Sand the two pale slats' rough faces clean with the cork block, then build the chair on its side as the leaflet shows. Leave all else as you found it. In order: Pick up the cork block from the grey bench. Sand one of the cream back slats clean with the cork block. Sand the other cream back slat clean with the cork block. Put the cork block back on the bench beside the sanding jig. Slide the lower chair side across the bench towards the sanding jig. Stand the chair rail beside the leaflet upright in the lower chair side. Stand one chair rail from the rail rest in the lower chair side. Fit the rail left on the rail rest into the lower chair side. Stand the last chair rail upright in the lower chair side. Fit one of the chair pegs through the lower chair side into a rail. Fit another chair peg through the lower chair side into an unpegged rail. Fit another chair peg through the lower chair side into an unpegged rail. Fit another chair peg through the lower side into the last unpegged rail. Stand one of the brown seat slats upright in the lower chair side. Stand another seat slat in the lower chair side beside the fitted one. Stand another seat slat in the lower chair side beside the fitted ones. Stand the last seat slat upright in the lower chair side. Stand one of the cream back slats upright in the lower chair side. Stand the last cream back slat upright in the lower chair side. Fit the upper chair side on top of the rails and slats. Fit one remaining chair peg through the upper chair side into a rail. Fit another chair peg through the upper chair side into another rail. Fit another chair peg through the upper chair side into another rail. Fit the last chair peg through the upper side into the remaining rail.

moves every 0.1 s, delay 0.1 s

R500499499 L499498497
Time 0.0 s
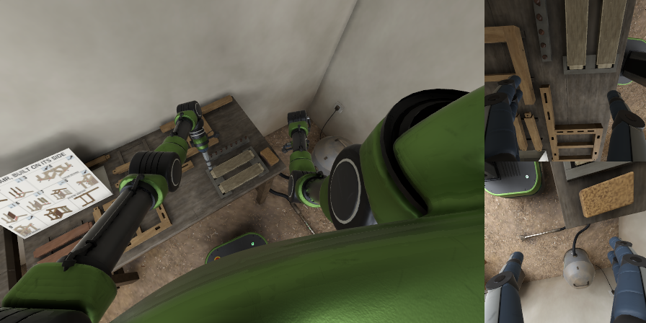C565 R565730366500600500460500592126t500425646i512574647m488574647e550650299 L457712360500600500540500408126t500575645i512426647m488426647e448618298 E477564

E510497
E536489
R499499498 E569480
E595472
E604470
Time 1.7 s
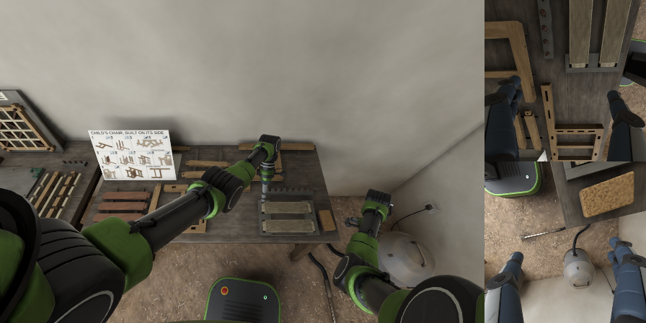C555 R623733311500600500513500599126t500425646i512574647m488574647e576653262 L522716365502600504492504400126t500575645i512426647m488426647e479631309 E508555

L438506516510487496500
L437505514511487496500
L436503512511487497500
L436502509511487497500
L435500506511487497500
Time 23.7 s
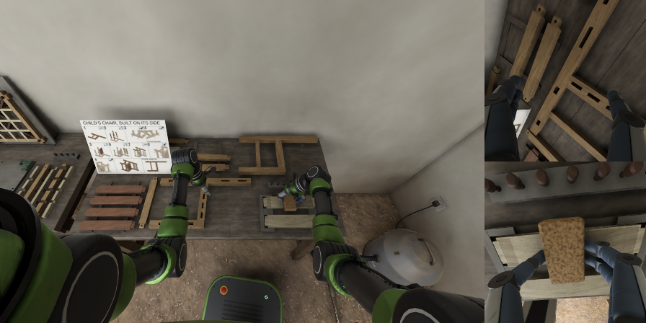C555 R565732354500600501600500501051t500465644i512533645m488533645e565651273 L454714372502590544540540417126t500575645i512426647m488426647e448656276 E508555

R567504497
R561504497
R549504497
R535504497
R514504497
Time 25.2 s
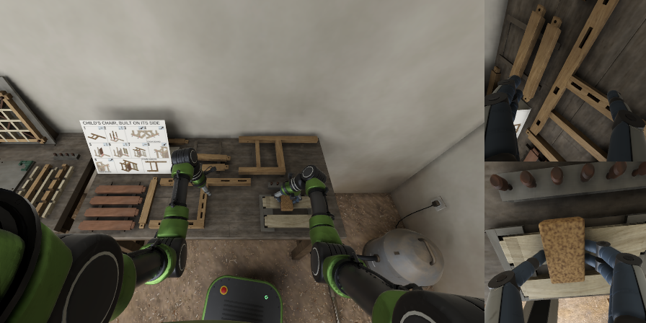C555 R549732354501600500600499500051t500466644i512533645m488534645e560652271 L454714372501590544539540417126t500575645i512426647m488426647e448656276 E508555

R440504496
R452504496
R466504496
R487504497
R506504497
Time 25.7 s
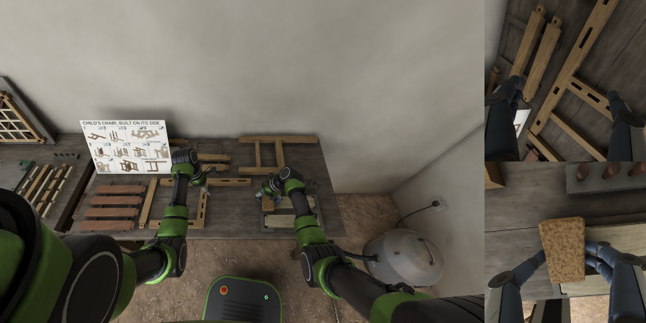C555 R531732354501600500600499500051t500465644i512533645m488533645e555652271 L454714372501590544539540417126t500575645i512426647m488426647e448656276 E508555

R527504497
R544504497
R558504498
R566504498
R570504498
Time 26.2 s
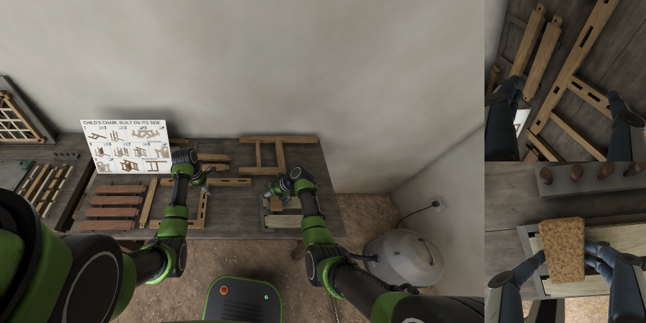C555 R548732354500600501600500501051t500465644i512533645m488533645e560652271 L454714372502590544540540417126t500575645i512426647m488426647e448656276 E508555

R571504497
R571504497
R570504497
R567504497
R561504497
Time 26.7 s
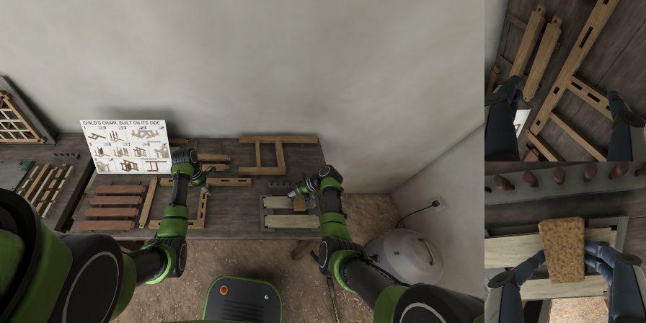C555 R576732354500600501600500501051t500465644i512533645m488533645e570650275 L454714372502590544540540417126t500575645i512426647m488426647e448656276 E508555

R549504497
R536504497
R521504497
R511504497
hold
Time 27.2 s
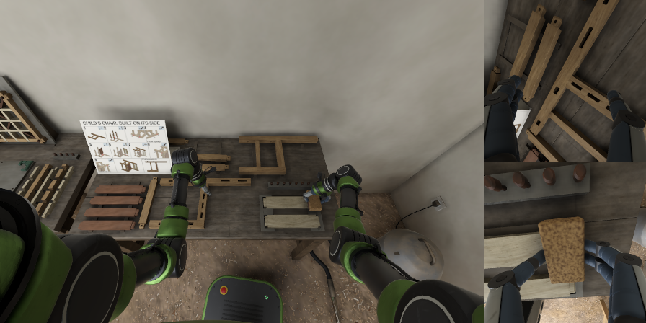C555 R589732354500600500600500501051t500465644i512533645m488533645e576647279 L454714372502590544540540417126t500575645i512426647m488426647e448656276 E508555

hold
hold
R511500491
R520496483
R534495473
R543496466t500532492
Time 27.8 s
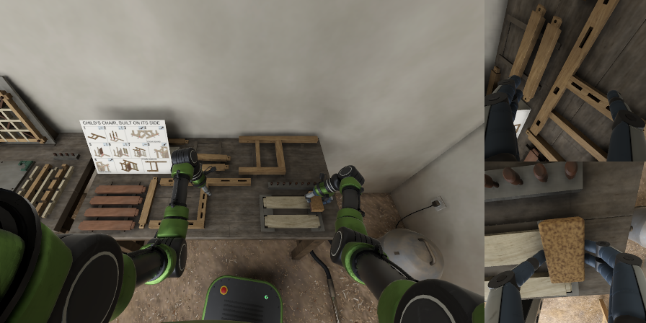C555 R593732351500600500600500501051t500465644i512533645m488533645e577648275 L454714372501590544539540417126t500575645i512426647m488426647e448656275 E508555

R546499465
R540504468
R526511479
R513517489
R504518496
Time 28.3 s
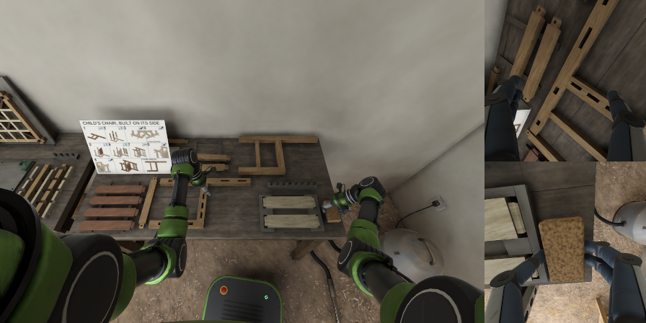C555 R609734339500600500600500500051t500465645i512533645m488533645e581649272 L454714372501590544539540417126t500575645i512426647m488426647e447656275 E508555

R500514499
hold
R499503499
hold
hold
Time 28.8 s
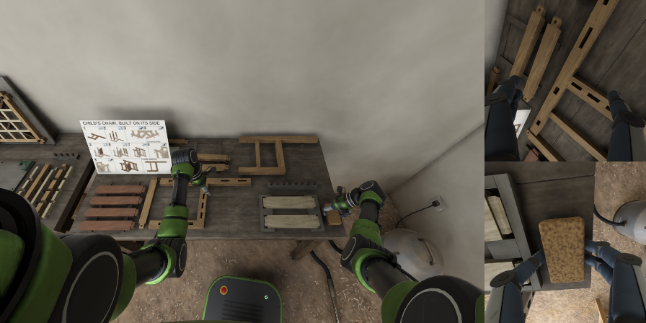C555 R610738339500600500600500501051t500465645i512533645m488533645e583647274 L454714372501590544539540417126t500575645i512426647m488426647e448656276 E508555

hold
R500500500500500500500
hold
Rt500533490
hold
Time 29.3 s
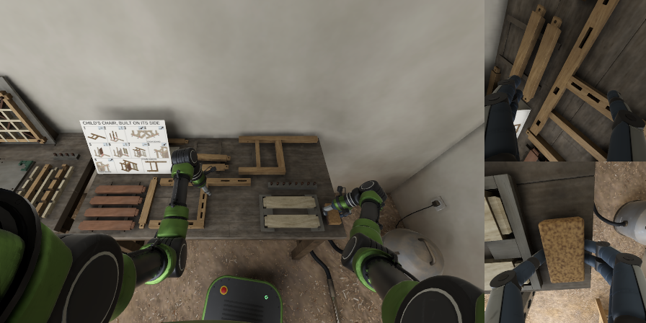C555 R610738339499600500600501501051t500465645i512533645m488533645e583647274 L454714372501590544539540417126t500575645i512426647m488426647e447656275 E508555

R500499499500500500500
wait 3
Rt500531490i500475493m500476493
Rt500515497i500488498m500488498
Rt500499500i500500501m500500501
Rt500498500i500501500m500501500
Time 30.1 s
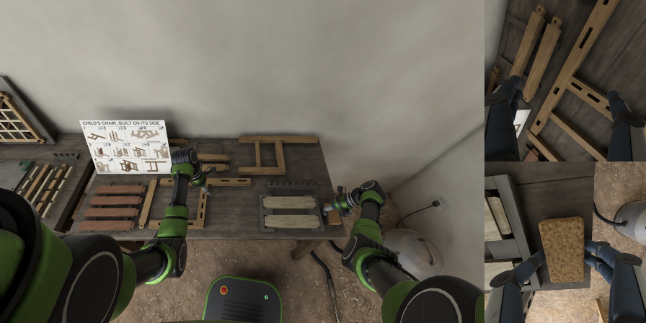C555 R610737339499600500600501501055t500462646i512535646m488535646e583647274 L454714372501590544539540417126t500575645i512426647m488426647e447656275 E508555

Rt500498500i500502500m500502500
Rt500497500i500503500m500503500
Rt500494500i500507500m500507500
Ri500506500m500506500
Rt500497500
hold
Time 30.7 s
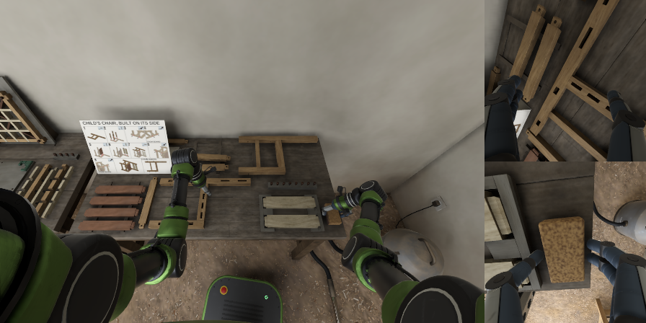C555 R610738339499600500600501501068t500457646i512542647m488542647e583647274 L454714372501590544539540417126t500575645i512426647m488426647e447656275 E508555

Ri500501501m500501501
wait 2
L499502496498492498500t500495500i500505500m500505500
L499505493495485497500t500488500i500512500m500512500
L498507490493480496500t500488500i500512500m500512500
L498507490492479495500t500489500i500511500m500511500
L498507490492478495500t500489500i500511500m500511500
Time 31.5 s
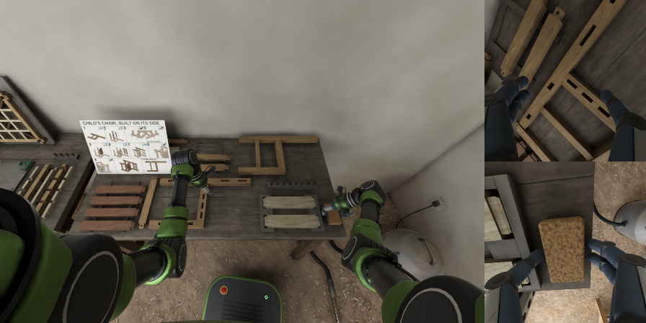C555 R610738339499600500600501501068t500457646i512542647m488542647e583647274 L453716369497593538557533424105t500562646i512439647m488439647e447656275 E508555

L498507490492478495500t500489500i500511500m500511500
L498507490493478495500t500489500i500511500m500511500
L498508490493479495500t500489500i500511500m500511500
L497508490493479495500t500489500i500511500m500511500
L497507490492479495500t500489500i500511500m500511500
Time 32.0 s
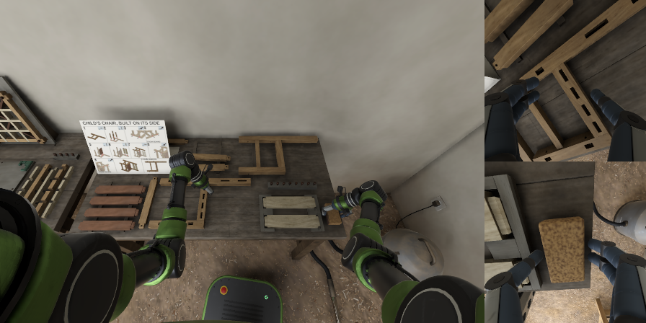C555 R610738339499600500600501501068t500457646i512542647m488542647e583647274 L452720365494597524582519446069t500543646i512458647m488458647e446656275 E508555

L497507490492478495500t500489500i500512500m500512500
L498507490492478495500t500496499i500503499m500503499
L498508490493478495500t500485497i500511498m500511498
L497508490493479495500t500496499i500503499m500503499
L497507490493479495500t500486497i500512498m500512498
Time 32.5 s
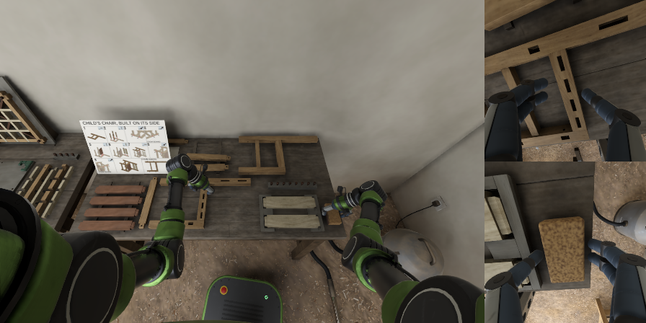C555 R610738339499600500600501501068t500457646i512542647m488542647e583647273 L452723361495599512595509470043t500529644i512469646m488469646e446656273 E508555

L497507490492479495500t500504501i500499501m500499501
L497507490492478496500
L498507490493479496500
L498505493495485497500
L499503495
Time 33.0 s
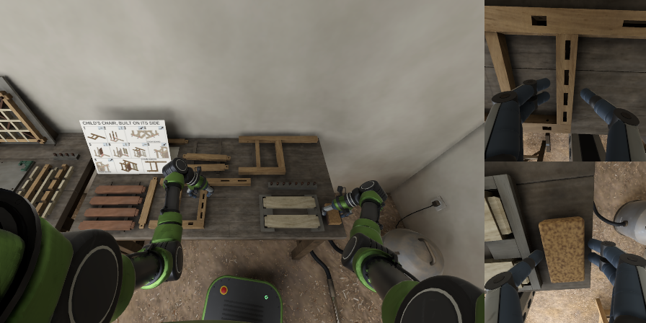C555 R610738339499600500600501501068t500457646i512542647m488542647e583647274 L451726357499600500600501499047t500533645i512469647m488469647e445656272 E508555

hold
hold
hold
L500507499501501500500
L500515499
L500520499
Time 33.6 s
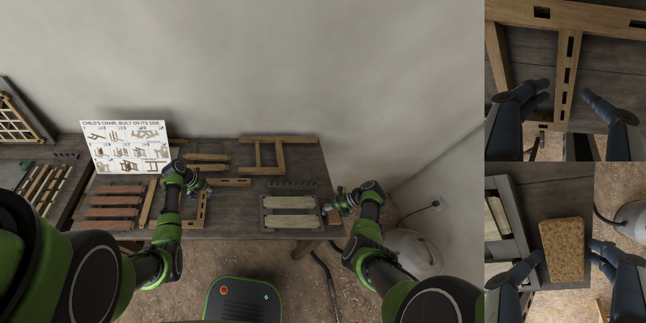C555 R610738339499600500600501501068t500457646i512542647m488542647e583647274 L451728356500600500600500501047t500533645i512469647m488469647e445656272 E508555

L499520499t500496500i500504500m500504500
L499520499i500505500m500505500
L499518499t500496500i500505500m500505500
L500512500t500496500i500505500m500505500
L500506500t500496500i500505500m500505500
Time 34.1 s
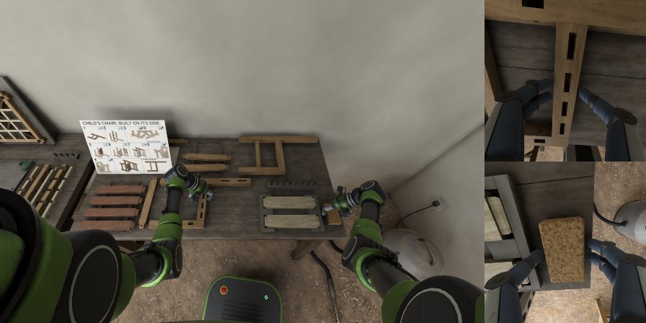C555 R610738339499600500600501501068t500457646i512542647m488542647e583647274 L451737356500600500600500501039t500529645i512473646m488473646e445656274 E508555

Lt500496500i500505500m500505500
Lt500496500i500499500m500499500
Lt500495499i500504499m500504499
Lt500483494i500514495m500514495
Lt500473488i500523492m500523492
Lt500471486i500525490m500525490
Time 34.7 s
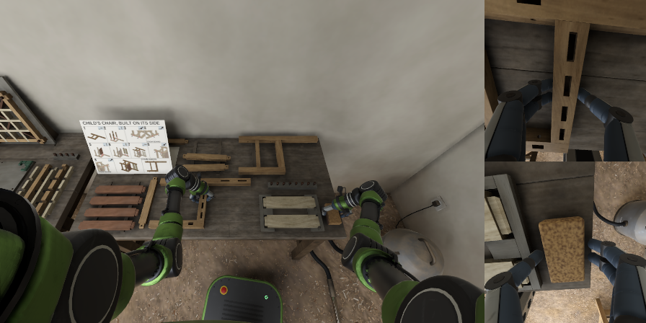C555 R610738339499600500600501501068t500457646i512542647m488542647e583647273 L451738356500600500600500501030t500523644i512477646m488477646e444656274 E508555

R499499499 Li500525491m500525491
Lt500472487
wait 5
L500498499
hold
hold
L504498497
L510498494
L519498489
L526498485
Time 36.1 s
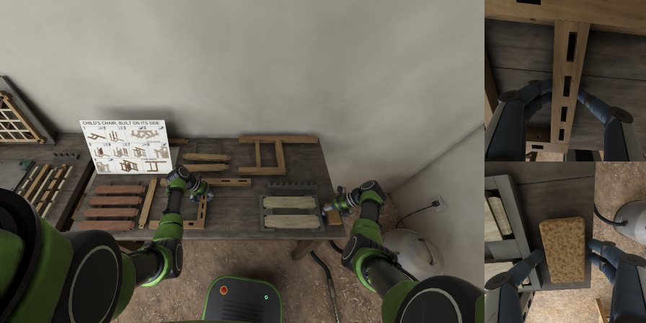C555 R610738339499600500600501501068t500457646i512542647m488542647e583647273 L453738355499600500600501501030t500523644i512477646m488477646e446656272 E508555

L531498482
L534498481
L532498482
L528498484
L521498487
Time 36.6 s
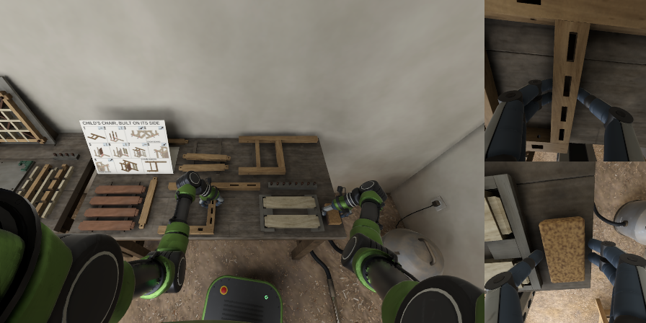C555 R610738339499600500600501501068t500457646i512542647m488542647e583647273 L466738349499600500600501501030t500523644i512477646m488477646e448658265 E508555

L514498491
hold
L503499497
hold
L500498499
